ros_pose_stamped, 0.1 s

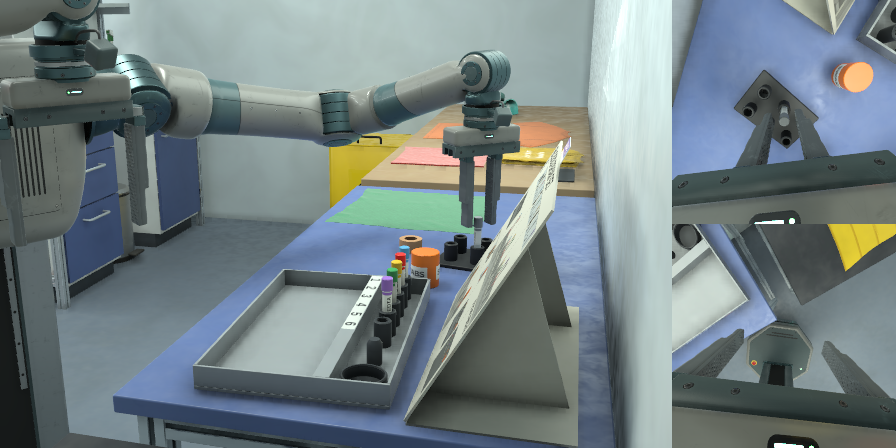R 442 25 229, 0 0 -100, 0 -100 0, 128. L 357 756 93, 0 0 -100, -25 -97 0, 36. Base. Camera 1331 -247 472, -79 56 -27, 58 81 -1
right_pose: {position: {x: 0.4415, y: 0.0252, z: 0.2295}, orientation: {x: 1.000, y: 0.000, z: -0.001, w: 0.001}}
right_gripper: {position: 0.1280}
left_pose: {position: {x: 0.3574, y: 0.7562, z: 0.0928}, orientation: {x: -0.992, y: 0.124, z: 0.002, w: 0.002}}
left_gripper: {position: 0.0364}
base: {forward: 0.0000, left: 0.0000, turn_left: 0.000}

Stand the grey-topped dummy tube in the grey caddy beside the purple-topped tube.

right_pose: {position: {x: 0.4414, y: 0.0251, z: 0.2295}, orientation: {x: 1.000, y: 0.000, z: -0.001, w: 0.001}}
left_pose: {position: {x: 0.3574, y: 0.7562, z: 0.0885}, orientation: {x: -0.992, y: 0.124, z: 0.002, w: 0.002}}
